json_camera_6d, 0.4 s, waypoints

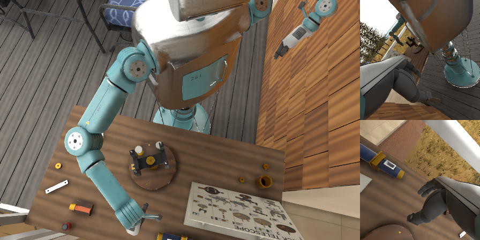R -149 376 890, 16 -7 98, -38 92 12, 64, tips 15 7 125, 21 86 126, 4 87 125. L 448 -296 988, -2 35 94, 76 -61 24, 33, tips 15 -14 124, 15 -80 125, 6 -44 74. Base. Camera 1122, 2 -34 -94
{"right": {"position": [-0.149, 0.376, 0.890], "rotation": [0.910, 0.397, -0.122, -0.383, 0.915, 0.124], "gripper": 0.064, "thumb": [0.015, 0.007, 0.125], "index": [0.021, 0.086, 0.126], "middle": [0.004, 0.087, 0.125]}, "left": {"position": [0.448, -0.296, 0.988], "rotation": [-0.651, -0.717, 0.249, 0.759, -0.606, 0.240], "gripper": 0.033, "thumb": [0.015, -0.014, 0.124], "index": [0.015, -0.080, 0.125], "middle": [0.006, -0.044, 0.074]}, "base": [0.000, 0.000, 0.000]}

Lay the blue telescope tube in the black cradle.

{"right": {"position": [-0.147, 0.376, 0.890], "rotation": [0.910, 0.398, -0.121, -0.384, 0.915, 0.123], "gripper": 0.064, "thumb": [0.015, 0.007, 0.125], "index": [0.021, 0.086, 0.126], "middle": [0.004, 0.087, 0.125]}, "left": {"position": [0.449, -0.296, 0.988], "rotation": [-0.651, -0.718, 0.247, 0.759, -0.605, 0.240], "gripper": 0.033, "thumb": [0.015, -0.014, 0.124], "index": [0.016, -0.080, 0.125], "middle": [0.006, -0.044, 0.074]}, "base": [0.102, 0.016, 0.137]}
